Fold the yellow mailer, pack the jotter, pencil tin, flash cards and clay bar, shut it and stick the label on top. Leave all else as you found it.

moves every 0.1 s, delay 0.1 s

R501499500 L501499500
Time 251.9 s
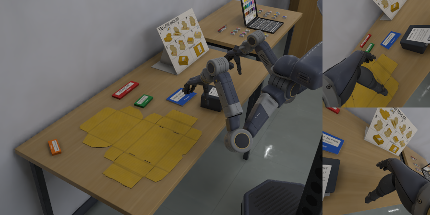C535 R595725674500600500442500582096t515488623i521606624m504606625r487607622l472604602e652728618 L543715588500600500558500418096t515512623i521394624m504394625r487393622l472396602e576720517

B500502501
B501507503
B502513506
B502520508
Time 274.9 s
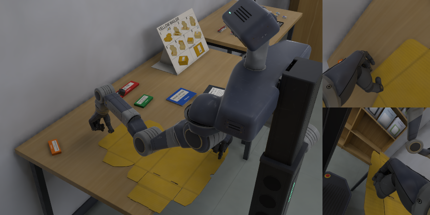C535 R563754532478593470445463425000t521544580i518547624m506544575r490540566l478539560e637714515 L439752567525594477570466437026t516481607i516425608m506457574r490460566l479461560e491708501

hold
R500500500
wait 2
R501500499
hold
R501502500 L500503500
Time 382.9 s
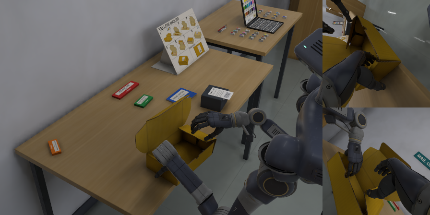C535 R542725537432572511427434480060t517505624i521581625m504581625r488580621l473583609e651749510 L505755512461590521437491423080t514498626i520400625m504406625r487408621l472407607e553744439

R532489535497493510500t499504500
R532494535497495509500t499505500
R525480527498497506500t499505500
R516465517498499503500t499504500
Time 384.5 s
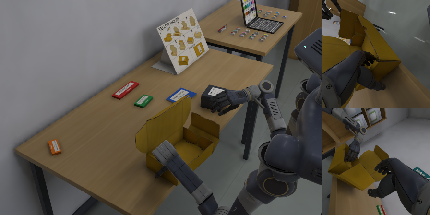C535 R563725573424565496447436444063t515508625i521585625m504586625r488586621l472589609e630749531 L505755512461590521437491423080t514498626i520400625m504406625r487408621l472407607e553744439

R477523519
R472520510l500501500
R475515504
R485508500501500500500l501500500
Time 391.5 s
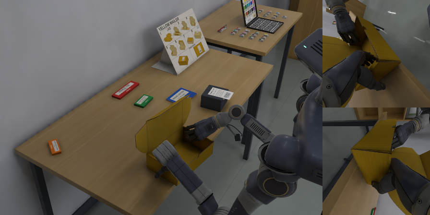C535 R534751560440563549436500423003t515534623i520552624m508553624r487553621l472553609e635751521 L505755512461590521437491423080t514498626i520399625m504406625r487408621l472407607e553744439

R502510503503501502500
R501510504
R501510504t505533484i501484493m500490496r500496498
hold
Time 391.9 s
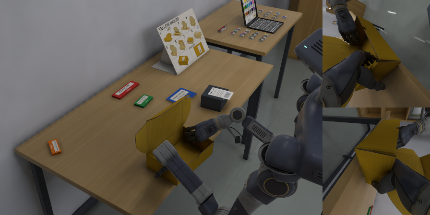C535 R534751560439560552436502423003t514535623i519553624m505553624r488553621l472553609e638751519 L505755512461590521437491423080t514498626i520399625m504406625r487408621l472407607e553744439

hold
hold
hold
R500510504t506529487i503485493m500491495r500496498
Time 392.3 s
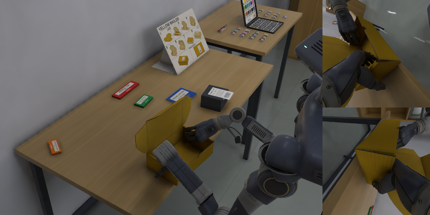C535 R534752560440560552436502424003t512535623i517553624m505553625r488553621l472553609e638751519 L506755512461590521437491423080t514498626i520399625m504406625r487408621l472407607e553744439

R500512504t502513496i501494498m500496498r500498499l501500500
R501513504t500499500i498500500m500501500r500501500l500501500
R501514504t500498500i497502500m500502500r500502500l500502500
R500514504t500497500i499503500m500503500r500503500l500503500
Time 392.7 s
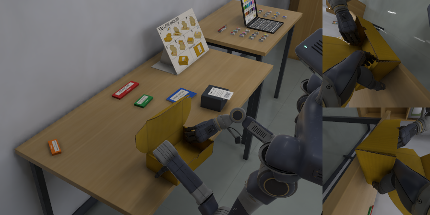C535 R534752560440560552435502424006t511533623i517554624m505555625r487555621l472554609e638751519 L506755512461590521437491423080t514498626i520399625m504406625r487408621l472407607e553744439

Rt501497500i499504500m500504500r500504500
Rt502490500i500511500m500512500r501509500l500513500
Rt502492501i500512501m500512500r500513500l500512501
Rt502495501i502510501m500510500r500510500l500510501
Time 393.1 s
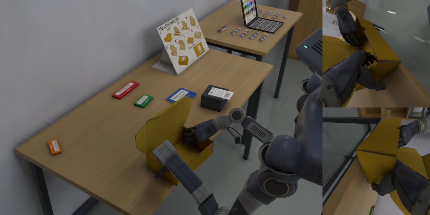C535 R534753560441562552435502424021t513526623i517562624m504563625r488562621l472562609e637751519 L506755512461590521437491423080t514498626i520399625m504406625r487408621l472407607e553744439

Rr500506500l501508500
hold
Ri503501500r500501500
R501509504t501496500i502504500m500504500r500504500l500505500
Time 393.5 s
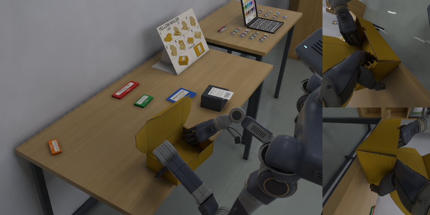C535 R534753560441562552435502424031t514524624i519569625m505570625r488570621l473572609e637751519 L506755512461590521437491423080t514498626i520399625m504406625r487408621l472407607e553744439

R501500503502499502500t501492500i502508500m500508500r500508500l500508500
R502488502501499501500
R505473498498498500500
R509462493495499496500
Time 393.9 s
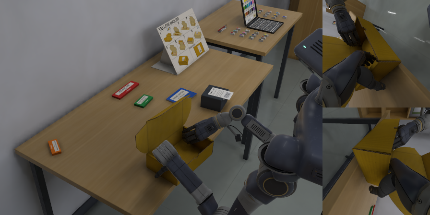C535 R535749560442563552435503424045t515517624i521577625m504577625r488577621l473580609e636751520 L505755512461590521437491423080t514498626i520400625m504406625r487408621l472407607e553744439

R512458489493500493500
R513458488492500492500
R509474493495500494500
R503492498
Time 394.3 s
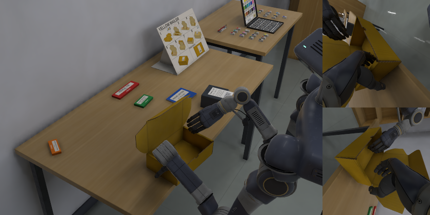C535 R540732556449573545435502424047t515516624i521577625m504578625r488578621l473580609e625749529 L505755512461590521437491423080t514498626i520400625m504406625r487408621l472407607e553744439

hold
hold
hold
R502498505492502499500
R504497510484504498500
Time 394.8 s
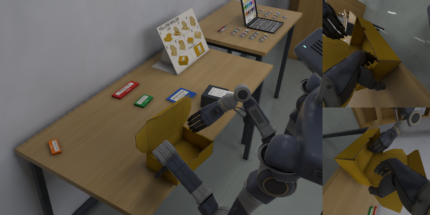C535 R541732556450575543435501424047t515516624i521577625m504578625r488578621l473580609e623748530 L505755512461590521437491423080t514498626i520400625m504406625r487408621l472407607e553744439

R505496513482504498500
R505497513483504498500
R505497513483505498500
R505497512482505498500
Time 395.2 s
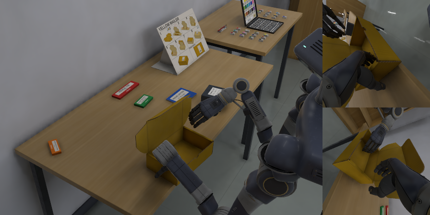C535 R543730561456587522429482432047t515516624i521577625m504578625r488578621l473580609e618746536 L505755512461590521437491423080t514498626i520400625m504406625r487408621l472407607e553744439

R505497512482505498500
R505497513483505498500
R505498513483504498500
R505498512483504498500
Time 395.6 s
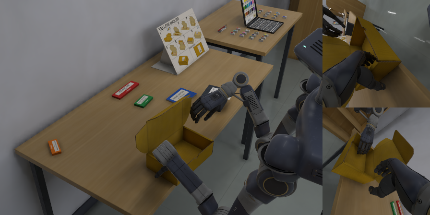C535 R545729565460591503424469442047t515516624i521577625m504578625r488578621l473580609e616744539 L505755512461590521437491423080t514498626i520400625m504406625r487408621l472407607e553744439

R505498512483505498500
R506498512483505498500
R506498512482504498500
R505498512482504498500
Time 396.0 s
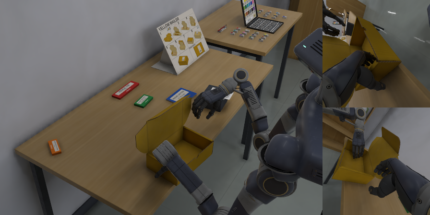C535 R548728570462591481420458458047t515516624i521577625m504578625r488578621l473580609e614742543 L505755512461590521437491423080t514498626i520400625m504406625r487408621l472407607e553744439

R505498513483505498500
R505499512483505498500e503497509
R505499512483504498500e507498510
R506499512483504498500
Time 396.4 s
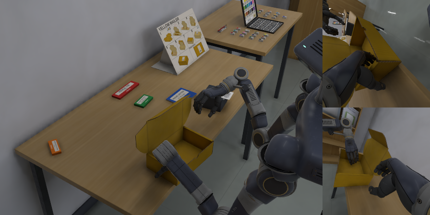C535 R550727575463584460416451476047t515516624i521577625m504578625r488578621l473580609e613740546 L505755512461590521437491423080t514498626i520400625m504406625r487408621l472407607e553744439

R506499512483505498500
R505499512483505498500e507499508
R505499512483504498500e508499508
R504500512483504498500
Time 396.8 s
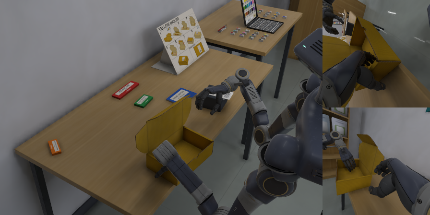C535 R552726580462572441413451495047t515516624i521577625m504578625r488578621l473580609e616739550 L505755512461590521437491423080t514498626i520400625m504406625r487408621l472407607e553744439

R494502513487504498500
R482504513492503499500
R472505510496501500500
R468506505
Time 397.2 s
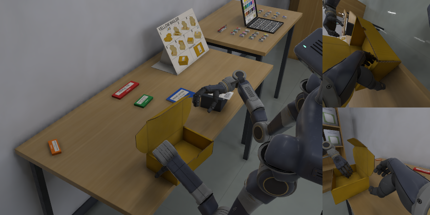C535 R547727585461561431412453508047t515516624i521577625m504578625r488578621l473580609e615737553 L505755512461590521437491423080t514498626i520400625m504406625r487408621l472407607e553744439

R472503493
R479500484
R489500487
hold
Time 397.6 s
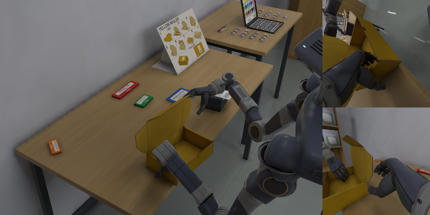C535 R536728581461561431412453508047t515516624i521577625m504578625r488578621l473580609e610736552 L505755512461590521437491423080t514498626i520400625m504406625r487408621l472407607e553744439

hold
hold
R506499495501501500500
R512499489503502501500
R514500487504502502500
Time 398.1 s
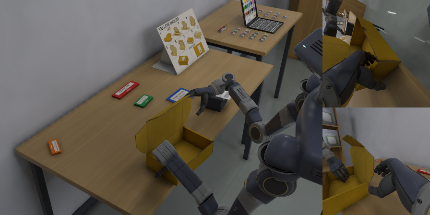C535 R538728580460562432412452508047t515516624i521577625m504578625r488578621l473580609e612738550 L505755512461590521437491423080t514498626i520400625m504406625r487408621l472407607e553744439

R513501486504502503500
R513502483505503504500
R512502479507505505500
R509502476509507504500
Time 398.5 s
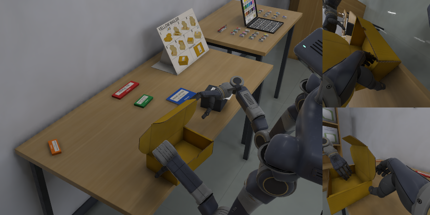C535 R543729575455564438415448509047t515516624i521578625m504578625r488578621l473580609e616743543 L505755512461590521437491423080t514498626i520400625m504406625r487408621l472407607e553744439

R505501474511509504500
R500501475512510504500
R496500477513511503500i501501500
R493499479513513502500
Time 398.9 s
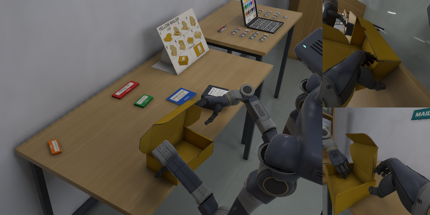C535 R545729565443569456420441512047t515516624i520577625m504578625r488578621l473580609e626749529 L506755512461590521437491423080t514498626i520400625m504406625r487408621l472407607e553744439

R492499481513513501500
R491499484513513500500
R490498486512513499500i501501501
R489498487512514499500
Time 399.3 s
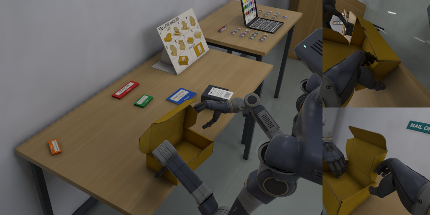C535 R541729558435575486424437516047t515516624i521577625m504578625r488578621l473580609e639751516 L506755512461590521437491423080t514498626i520400625m504406625r487408621l472407607e553744439

R488499488513514498500
R487499489512514498500
R487499490512514498500i501502500
R486500491512514498500
